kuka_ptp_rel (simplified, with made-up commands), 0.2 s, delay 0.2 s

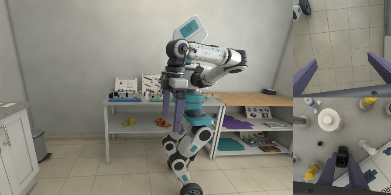R joints 88 138 -98 107 -91 81 -71, 76 -634 42, 0 0 -100, 64 -77 -1, 26. L joints -12 115 10 72 114 -94 -12, 386 600 244, 0 0 -100, 0 100 0, 128. Torso joints 321. Base. Camera 555 1061 469, -15 -95 -28, -99 14 4

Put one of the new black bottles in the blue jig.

R: PTP_REL {A1 -2.35, A2 0.65, A3 6.27, A4 0.65, A5 3.03, A6 3.94, A7 0.99}
R: GRIP(0.0)
